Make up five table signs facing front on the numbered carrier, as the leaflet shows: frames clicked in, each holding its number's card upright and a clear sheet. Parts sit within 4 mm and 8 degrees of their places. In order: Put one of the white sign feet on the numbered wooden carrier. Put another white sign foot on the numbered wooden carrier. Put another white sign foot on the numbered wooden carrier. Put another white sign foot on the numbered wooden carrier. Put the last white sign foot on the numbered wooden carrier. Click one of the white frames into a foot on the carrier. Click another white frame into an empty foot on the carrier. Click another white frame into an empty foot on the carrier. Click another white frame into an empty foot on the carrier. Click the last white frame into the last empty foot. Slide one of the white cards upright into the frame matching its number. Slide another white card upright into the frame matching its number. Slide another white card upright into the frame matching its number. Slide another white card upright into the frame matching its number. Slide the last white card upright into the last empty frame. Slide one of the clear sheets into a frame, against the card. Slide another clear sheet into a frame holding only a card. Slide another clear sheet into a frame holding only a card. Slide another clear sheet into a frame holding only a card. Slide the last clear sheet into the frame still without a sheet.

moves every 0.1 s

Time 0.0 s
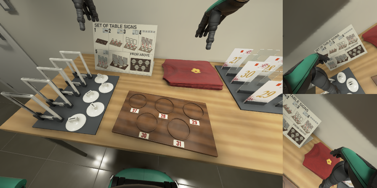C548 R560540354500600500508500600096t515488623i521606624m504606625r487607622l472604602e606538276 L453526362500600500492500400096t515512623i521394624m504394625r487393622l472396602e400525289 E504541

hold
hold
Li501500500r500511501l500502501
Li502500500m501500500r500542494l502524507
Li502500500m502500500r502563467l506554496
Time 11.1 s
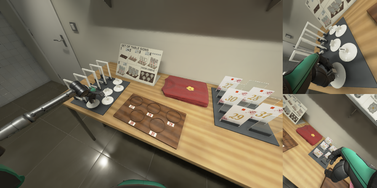C543 R622529276500600500529500596022t515528624i524565625m506565625r490540566l479539559e619536188 L418625370474596501499500400008t515468624i523445626m507444625r490459558l479460553e391571269 E504541

L538476493500503500500
L549487490500506499500
L554495489499508500500r499499499l500499499
L554499489499507500500
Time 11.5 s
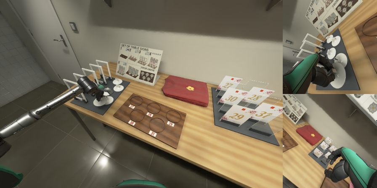C543 R622529276500600500529500596022t515528624i524565625m506565625r490540566l479539559e619535188 L433618367474597502493501400008t515468624i523445626m507444625r490458557l478459551e394572272 E504541

L555500489500506500500
L555500489500506500500
L555500489500506500500e523510515
L554500489500506500500
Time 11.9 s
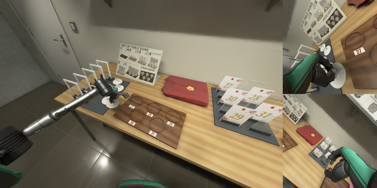C543 R622529276500600500529500596022t515528624i524565625m506565625r490540566l479539559e619535188 L458618362474596505483500401008t515468624i523445626m507444625r490458556l478458550e403577277 E504541

L554500489500505499500
L555500489500506499500
L555500489500506500500
L554500489500506500500
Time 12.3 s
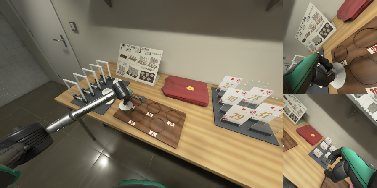C543 R622529276500600500529500596022t515528624i524565625m506565625r490540566l479539559e619535188 L480618357475597507475500403008t515468624i523445626m507444625r490458556l478458550e415582283 E504541

L554499489500506500500
L554500488500506500500e535503513
L555500489500506500500
L554499489500505500500
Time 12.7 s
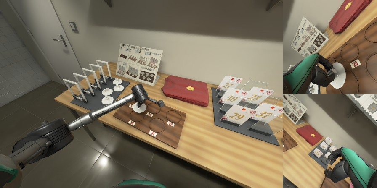C543 R622529276500600500529500596022t515528624i524565625m506565625r490540566l479539559e619535188 L502618353475596509468500405008t515468624i523445626m507444625r490458556l478458550e429583288 E504541

L554499489500506499500
L554499489500506499500
L554500489500506500500
L555500489500506500500e542494504
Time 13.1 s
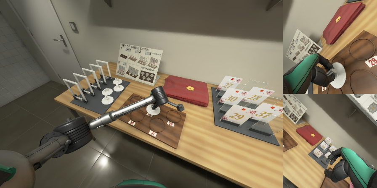C543 R622529276500600500529500596022t515528624i524565625m506565625r490540566l479539559e619535188 L524618348476597510460500408008t515468624i523445626m507444625r490458556l478458550e446584290 E504541

L555501488501506499500e541492503
L554502488501507499500e539487504
L552505489500506499500e538480507
L547509491500505499500e535474508
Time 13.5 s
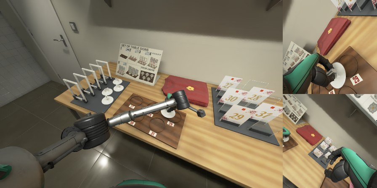C543 R622529276500600500529500596022t515528624i524565625m506565625r490540566l479539559e619535188 L545619343477596512452500412008t515468624i523445626m507444625r490458556l478458550e462578292 E504541

L530516494e523480506
L512519498e510489504
L501515500
hold
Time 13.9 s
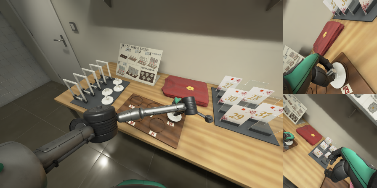C543 R622529276500600500529500596022t515528624i524565625m506565625r490540566l479539559e618535188 L553626342477597513451500413008t515468624i523445626m507444625r490458556l478458550e469572293 E504541

hold
L499500500500500500500
hold
hold
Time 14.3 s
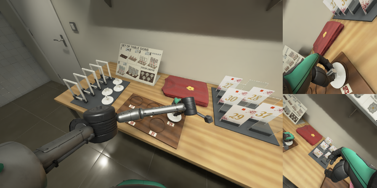C543 R622529276500600500529500596022t515528624i524565625m506565625r490540566l479539559e618535188 L553626342478597513451500413008t515468624i523445626m507444625r490458556l478458550e469573293 E504541

hold
L501504504501500499500e501496502
L501508508502499498500e501493504
L501507507e501494503
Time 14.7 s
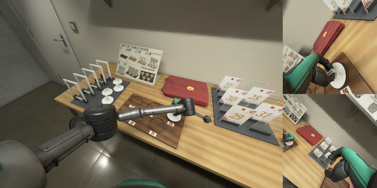C543 R622529276500600500529500596022t515528624i524565625m506565625r490540566l479539559e619535188 L554628344479597514451502413008t515468624i523445626m507444625r490458556l478458550e469571294 E504541

hold
L501500500500500499500
L500499500
hold
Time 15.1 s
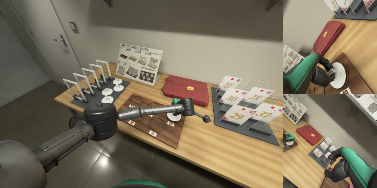C543 R622529276500600500529500596022t515528624i524565625m506565625r490540566l479539559e619535188 L554628344480597514452503413008t515468624i523445626m507444625r490458556l478458550e469571294 E504541

Lt502482494i499508497m498507497r500499500
L500500500
L500502500
L500504500
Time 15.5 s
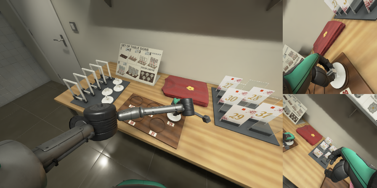C543 R622529276500600500529500596022t515528624i524565625m506565625r490540566l479539559e619535188 L554629344480597514451503413008t515468624i524445626m505444625r490457556l478458550e469571294 E504541

L500505500
L500506500
L499506500
L499505500
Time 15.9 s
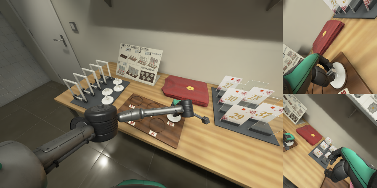C543 R622529276500600500529500596022t515528624i524565625m506565625r490540566l479539559e619535188 L554631344480597514451503413008t515468624i524445626m505444625r490457556l478458550e470572294 E504541

L500500500
hold
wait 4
L499500501t502484494m500506497
L499499501t501492498i499504499m500503499
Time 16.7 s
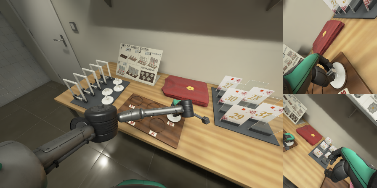C543 R622529276500600500529500596022t515528624i524565625m506565625r490540566l479539559e619535188 L554631344480597515452503413008t515468624i524445626m505444625r490457556l478458550e470572294 E504541

L499498501t500501500i500499500m499500500
L500498500m500499500
Lt500501500i500498500m500498500
Lt500501500i500498500m500498500
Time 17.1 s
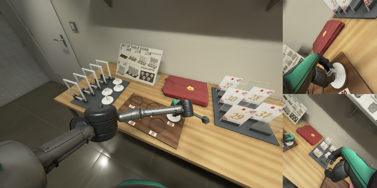C543 R622529276500600500529500596022t515528624i524565625m506565625r490540566l479539559e619535188 L554631345480597514452503413012t515470624i524443626m505442626r490457556l478458550e469572294 E504541

Lt500503500i500497500m500497500
Lt500508500i500488500m500490500r500500503l500501501
Lt500508500i499488499m501489499r500502506l501502505
Lt500504500r500501504l501501504
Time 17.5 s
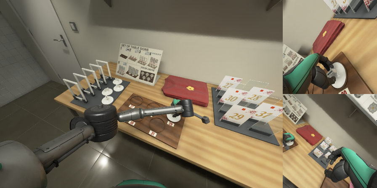C543 R622529276500600500529500596022t515528624i524565625m506565625r490540566l479539559e619535188 L554631345480597514452503413029t515476624i524433626m505433625r490458559l478460552e469572294 E504541

Lm501497500r500502505l501501506
L499496501t500499500
L496484502r500502503l500501504
L487475504500501500500r500500502l500500502e482489512
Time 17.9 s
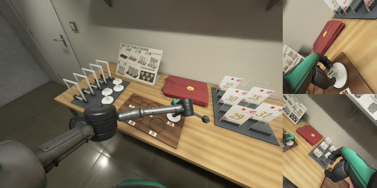C543 R622529276500600500529500596022t515528624i524565625m506565625r490540566l479539559e618535188 L553628345480597515452503413032t515477624i523429625m506430625r490460564l479461558e468571295 E504541

L468479510499504499500r500500502e462490517
L451489516498506499500
L442495518497508499500
L442497518497508499500
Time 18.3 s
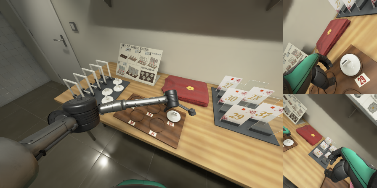C543 R622529276500600500529500596022t515528624i524565625m506565625r490540566l479539559e619535188 L537622350482597515445502416032t515477624i523429625m506430625r490460566l478461559e450569300 E504541

L442498518497508499500e442494500
L443498518498507499500e446492497
L443498518498507499500e449490493
L443499518497507499500e453490490
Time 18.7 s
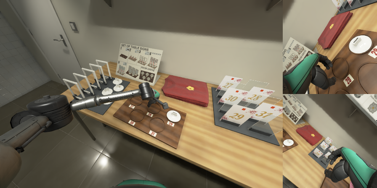C543 R622529276500600500528500596022t515528624i524565625m506565625r490540566l479539559e618535188 L515621357485598514437501423032t515477624i523429625m506430625r490460566l479461559e427566299 E504541

L443498519497507498500e456489488
L443499518498507498500e460489487
L443498518498507499500
L443498518498508499500
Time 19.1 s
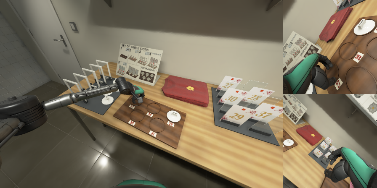C543 R622529276500600500528500596022t515528624i524565625m506565625r490540566l479539559e619536188 L492621365488599512429500429032t515477624i523429625m506430625r490460566l479461559e411562294 E504541

L443498518498508499500
L443498518498507498500
L443498519497507499500
L443498519497507499500
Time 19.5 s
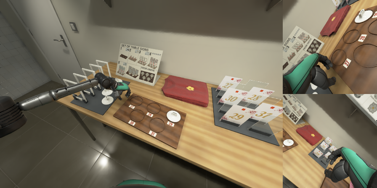C543 R622529276500600500529500596022t515528624i524565625m506565625r490540566l479539559e619536188 L469620372492599510422500437032t515477624i523429625m506430625r490460566l479461559e402558289 E504541

L444498518498508499500
L445498517498508498500
L448499516498508498500
L455499514498507499500
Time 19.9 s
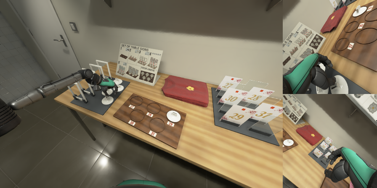C543 R622529276500600500529500596022t515528624i524565625m506565625r490540566l479539559e619536188 L447620380495600508416500446032t515477624i523429625m506430625r490460566l479461559e400558287 E504541

L468499510
L481498507
L492499503
hold
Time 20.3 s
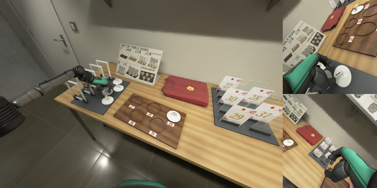C543 R622529276500600500529500596022t515528624i524565625m506565625r490540566l479539559e619536188 L438619383496600508414500449032t515477624i523429625m506430625r490460566l479461559e401558288 E504541

hold
hold
hold
L501509499500499500500e500500500
L501518498500497500500
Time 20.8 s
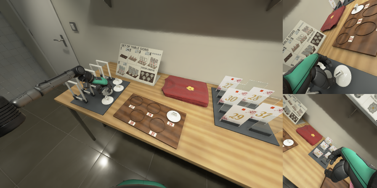C543 R622529276500600500529500596022t515528624i524565625m506565625r490540566l479539559e619536188 L438620383495600508414500448032t515477624i523429625m506430625r490460566l479461559e401558288 E504541

L501524498
L501523499t500497500i500502500m500503500
L500520500t500495500i500504500m500505500
L500516500i500504500m500505500
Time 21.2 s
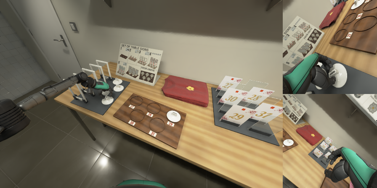C543 R622529276500600500529500596022t515528624i524565625m506565625r490540566l479539559e619536188 L438630382495600507416500446027t515474624i523431625m506432625r490460566l479461559e403561288 E504541

L500509500t500496500i500504500m500505500
L500504499t500496500i500504500m500505500
Lt500496500i500504500m500505500
Lt500496500i500504500m500506500
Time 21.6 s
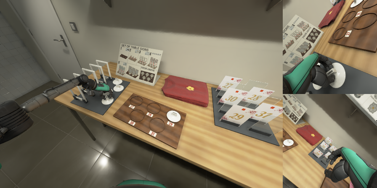C543 R622529276500600500529500596022t515528624i524565625m506565625r490540566l479539559e619536188 L438632382495600507416500446016t515469624i523436625m506439626r490460566l479461559e404563289 E504541

Lt500496500i500504500m500506500
Lt500496500i500504500m500503500
Lt500501500i500505500m500500499
Li500505500
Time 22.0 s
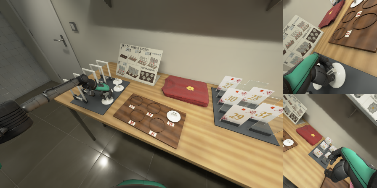C543 R622529276500600500529500596022t515528624i524565625m506565625r490540566l479539559e618536188 L438632382495600507416500446011t515468625i524441625m506441626r490460566l479461559e404563289 E504541

Lt500497499i500500499m500503499
Lt501489497i499501499m500506498r500500499l500500499
Lt501483495i499504498m499508497r500500497l501500497
Lt502481494i499508498m499509496
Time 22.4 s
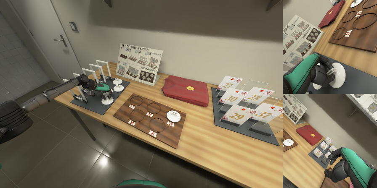C543 R622529276500600500529500596022t515528624i524565625m506565625r490540566l479539559e619536188 L438632382495600507416500446009t515466624i523441625m507443625r490460565l479461558e404563288 E504541

Lt501482494i499508497r500500497l501499497
L500498500r500500497
L500487500l500500498
L502475500r500500497l500500498
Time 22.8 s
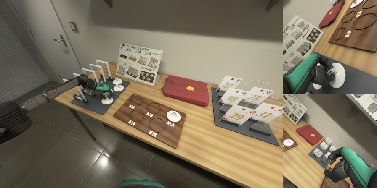C543 R622529276500600500529500596022t515528624i524565625m506565625r490540566l479539559e619536188 L438631382495600507416500446008t515466624i524442625m506443625r490460561l479460555e403562288 E504541

L514469497500499499500
L528472493500497500500r500499497l500499498
L543481490500494500500e494489500
L551490489500490500500
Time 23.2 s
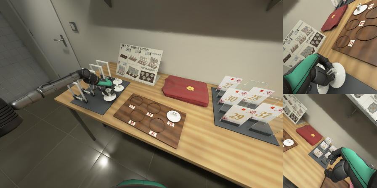C543 R622529276500600500529500596022t515528624i524565625m506565625r490540566l479539559e619536188 L448620380495600507418500443008t515466624i524442625m506443625r490459558l478459553e400558287 E504541

L556496487500489500500r500499498l500499498
L556498487500490499500
L556499487500491499500
L556500487500491500500m499510495r499498499
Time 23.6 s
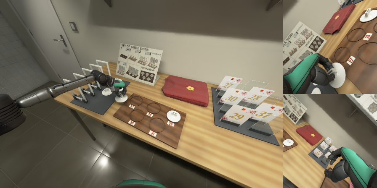C543 R622529276500600500529500596022t515528624i524565625m506565625r490540566l479539559e619535188 L470619374494600506427500432008t515466624i524442625m506443625r490459556l478458551e403557290 E504541

L556499487500491500500e522502515
L556500487500490500500
L556499487500490500500
L556500487500490500500
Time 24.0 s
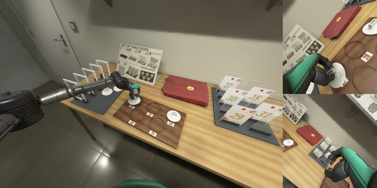C543 R622529275500600500529500596022t515528624i524565625m506565625r490540566l479539559e619535188 L492619369493600505436500423008t515466624i524442625m506443625r489457556l478458551e413559296 E504541

L555500487501490500500
L555502487501490500500
L553505487500491500500e543507510
L548510488500492500500e542506507
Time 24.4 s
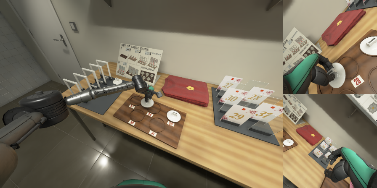C543 R622529276500600500529500596022t515528624i524565625m506565625r490540566l479539559e619535188 L514620363492600504447500415008t515466624i524442625m506443625r489457556l478458551e430563301 E504541

L532516493
L514521496
L501515500
hold
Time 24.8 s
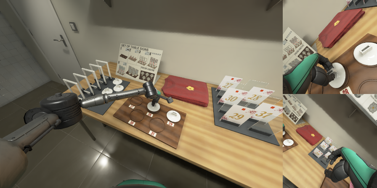C543 R622529276500600500529500596022t515528624i524565625m506565625r490540566l479539559e618535188 L523627361492600504451499413008t515466624i524442625m506443625r489457556l478458551e438566301 E504541

L499500500
hold
hold
hold
